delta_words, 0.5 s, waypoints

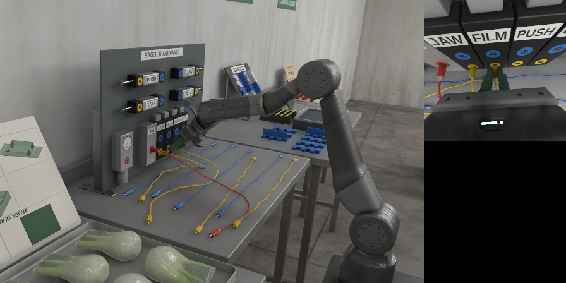R -104 453 1400, -64 71 30, 42 0 91, 12. Base. Camera 538, 2 29 96, 100 -6 0

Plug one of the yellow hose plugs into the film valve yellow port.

R left 16 away 8 tipaway 1 tipleft 2 close 12 B499500500
